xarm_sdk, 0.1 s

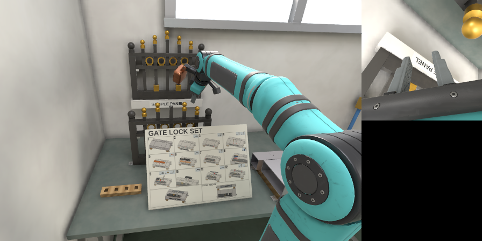R 650 -154 316, 53 -14 -84, -44 80 -41, 34. Base. Camera -70 323 615, 78 -44 -44, -47 -88 3
arm.set_servo_cartesian([649.8, -154.2, 315.9, -153.9, 21.5, -141.3])
arm.set_gripper_position(264)
base.move(0.0, 0.0, 0.0)

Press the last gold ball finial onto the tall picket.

arm.set_servo_cartesian([662.0, -220.5, 265.3, -158.1, 9.9, -125.2])
